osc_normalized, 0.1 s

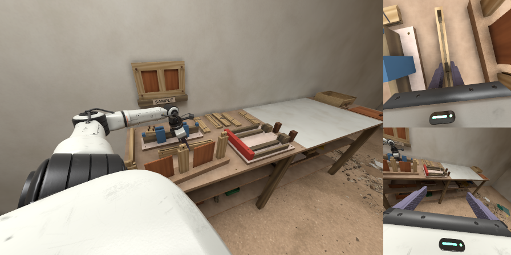R 375 -335 419, 65 66 -38, 75 -64 18, 128. L 406 567 31, 28 -7 -96, -26 -97 0, 22. Base. Head 57 33. Camera 119 75 542, 46 70 -55, 84 -55 0

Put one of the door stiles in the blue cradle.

[0.000, 0.000, 0.000, 0.000, 0.000, 0.000, -1.00, -0.002, -0.002, 0.070, 0.000, 0.000, 0.000, 1.00, 0.000, 0.000, 0.000, 0.000, 0.000]
